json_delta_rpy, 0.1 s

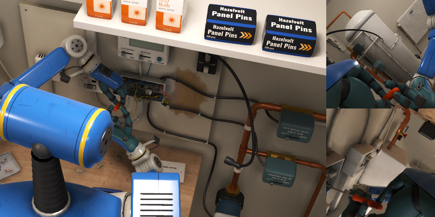R 586 -76 292, 23 7 97, 17 98 -11, 11, tips 16 28 124, 15 65 126, 6 44 74. L 611 -76 301, -4 -27 -96, 31 92 -26, 0, tips 15 -39 123, 16 -58 125, 7 -45 63. Camera -590 -215 1515, 70 0 -71, 6 -100 6

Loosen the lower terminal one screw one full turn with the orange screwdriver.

{"right": {"position": {"x": -2.3, "y": 0.3, "z": -0.6}}, "left": {"position": {"x": -0.7, "y": -0.5, "z": -0.4}, "rotation": {"roll": -0.4, "pitch": 0.9, "yaw": 1.9}}}
